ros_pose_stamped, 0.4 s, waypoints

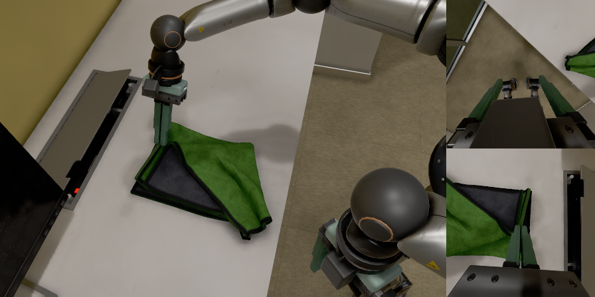R 526 -505 63, 29 23 -93, 64 -77 2, 3. L 473 -31 213, 0 0 -100, 0 -100 0, 80. Camera 708 74 798, -30 -53 -79, -86 50 0
right_pose: {position: {x: 0.5260, y: -0.5054, z: 0.0625}, orientation: {x: -0.922, y: -0.338, z: -0.179, w: 0.057}}
right_gripper: {position: 0.0026}
left_pose: {position: {x: 0.4728, y: -0.0309, z: 0.2127}, orientation: {x: -1.000, y: 0.000, z: 0.000, w: 0.000}}
left_gripper: {position: 0.0800}

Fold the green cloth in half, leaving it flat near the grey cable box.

right_pose: {position: {x: 0.5272, y: -0.5064, z: 0.0504}, orientation: {x: -0.922, y: -0.334, z: -0.178, w: 0.078}}
right_gripper: {position: 0.0000}
left_pose: {position: {x: 0.4729, y: -0.0309, z: 0.2128}, orientation: {x: -1.000, y: 0.000, z: 0.000, w: 0.000}}
